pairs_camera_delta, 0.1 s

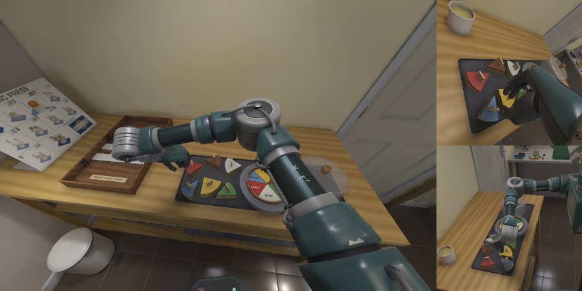R -153 79 563, 1 70 71, 77 -45 44, 21, tips 15 29 124, 24 64 125, 6 65 125, -10 40 66, -21 39 59. Base. Camera 1600, 0 -70 -71

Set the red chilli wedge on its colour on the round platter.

position x=+10 y=-12 z=+53 rotation rx=+0.4 ry=+7.4 rz=+7.5 grip=+1 thumb thumb_x=+0 thumb_y=+0 thumb_z=+0 index index_x=+0 index_y=+1 index_z=+0 middle middle_x=+0 middle_y=+0 middle_z=+0 ring ring_x=+0 ring_y=+0 ring_z=+0 little little_x=+0 little_y=+0 little_z=+1 | base forward=+0 left=+0 turn_left=+0.0
